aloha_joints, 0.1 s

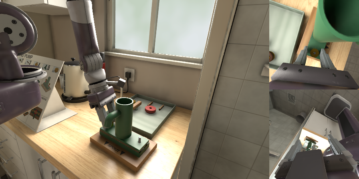R joints 4 6 -4 132 34 51 27, 341 -113 324, 3 43 -90, -80 -53 -28, 94. L joints 74 -13 84 100 -93 -19 -154, 190 394 74, 34 4 -94, 11 -99 -1, 43. Torso joints 859. Base. Camera 493 44 375, -47 81 -35, 85 52 6
[1.300, -0.224, 1.469, 1.739, -1.619, -0.323, -2.686, 0.46, 0.073, 0.101, -0.063, 2.300, 0.588, 0.897, 0.468, 1.00, 0.859, 0.000, 0.000, 0.000]

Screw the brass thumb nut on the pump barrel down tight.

[1.223, -0.321, 1.524, 1.795, -1.165, -0.269, -2.764, 0.46, 0.074, 0.100, -0.063, 2.300, 0.589, 0.899, 0.467, 1.00, 0.859, 0.000, 0.000, 0.000]
